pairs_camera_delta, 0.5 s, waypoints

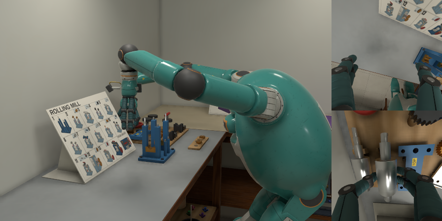R -191 75 1994, -7 97 25, 94 14 -31, 35, tips 0 -27 144, 12 26 146, -12 26 146. L -126 35 1417, 1 98 22, 7 -22 97, 126, tips 0 75 145, 12 -74 147, -12 -74 147. Base. Camera 1369, -1 -98 -22

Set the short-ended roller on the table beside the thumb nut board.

R: position x=+79 y=-22 z=-54 rotation rx=+0.0 ry=-0.1 rz=+0.0 grip=-15 thumb thumb_x=+0 thumb_y=+33 thumb_z=-15 index index_x=+0 index_y=-25 index_z=-9 middle middle_x=+0 middle_y=-25 middle_z=-9 | L: position x=+1 y=+0 z=-1 rotation rx=+0.0 ry=+0.0 rz=+0.1 | base forward=+0 left=+0 turn_left=+0.0
